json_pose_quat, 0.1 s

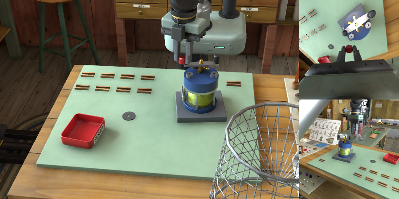R 629 6 219, 0 0 -100, 34 94 0, 23. Base. Camera 1685 81 855, -79 -13 -59, -14 99 -3
{"arm": {"position": [0.629, 0.006, 0.219], "rotation": [0.002, 0.175, 0.985, -0.001], "gripper": 0.023}, "base": [0.000, 0.000, 0.000]}

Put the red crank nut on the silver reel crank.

{"arm": {"position": [0.594, 0.040, 0.224], "rotation": [0.000, 0.116, 0.993, 0.000], "gripper": 0.017}}
